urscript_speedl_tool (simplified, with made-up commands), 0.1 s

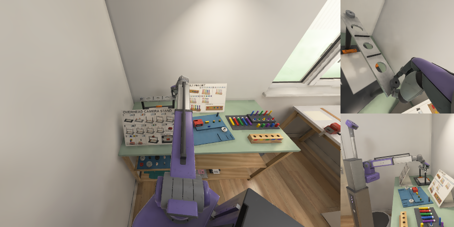R 34 622 897, 0 100 0, -48 0 88, 6, tips 11 28 122, 19 65 123, 7 34 81, -8 30 75, -17 32 65. Base. Head -49 44. Camera 1667, 0 69 72, 100 0 0

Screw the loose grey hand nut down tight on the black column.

speedl(in_tool([0.000, 0.000, 0.000, 0.00, 0.00, 0.00]), a=5)
rq_move(255)
set_thumb([-0.017, -0.082, 0.025])
set_index([-0.017, 0.083, 0.021])
set_middle([0.000, 0.000, 0.000])
set_ring([0.000, 0.000, 0.000])
set_little([0.000, 0.000, 0.000])
set_base([0.000, 0.000, 0.00])
set_head([0.00, 0.00])
